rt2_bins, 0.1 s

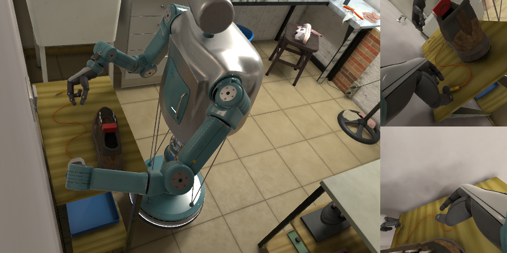R 486 -78 132, 17 84 -52, 86 -38 -34, 5, tips 15 32 125, 15 61 126, 6 44 74. L 534 203 34, 0 0 -100, -3 100 0, 10, tips 18 -29 106, 17 -65 108, 6 -43 74. Base. Camera 604 781 1010, -42 -54 -73, -89 38 23

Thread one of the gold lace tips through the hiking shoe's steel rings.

0 128 128 125 128 128 128 240 128 128 128 128 128 128 128 128 128 128 128 125 128 128 128 229 128 128 128 128 128 128 128 128 128 128 128 128
